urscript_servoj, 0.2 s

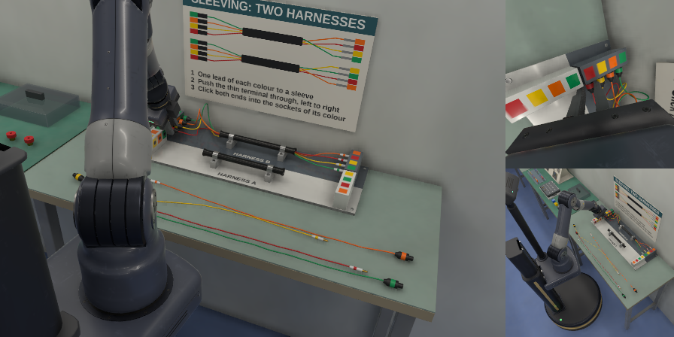R joints -31 44 88 -32 23 141, 566 252 54, 50 6 -87, 86 9 50, 19. Torso joints 456. Base. Camera -381 -430 691, 76 34 -55, 44 -89 6
servoj([-0.5429, 0.7643, 1.5381, -0.5525, 0.4083, 2.4674])
rq_move(212)
set_torso([0.456])
set_base([0.000, 0.000, 0.0000])

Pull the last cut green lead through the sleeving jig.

servoj([-0.5543, 0.6924, 1.5828, -0.5080, 0.4473, 2.3526])
rq_move(235)
